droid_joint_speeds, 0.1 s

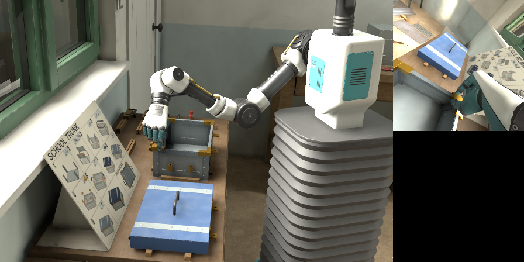R joints 46 -7 82 29 -103 -51, 588 -74 138, 1 2 -100, 39 92 3, 3, tips 16 33 124, 16 57 126, 7 45 63, -11 43 56, -22 42 51. Torso joints 311. Base. Camera 876 1268 765, -27 -88 -38, -96 28 4

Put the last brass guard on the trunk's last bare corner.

[-0.02, 0.00, -0.02, 0.00, 0.04, -0.02, 1.00, 0.000, 0.000, 0.000, 0.000, 0.000, 0.000, 0.000, 0.000, 0.000, 0.000, 0.000, 0.000, 0.000, 0.000, 0.000, 0.000, 0.000, 0.000, 0.00]
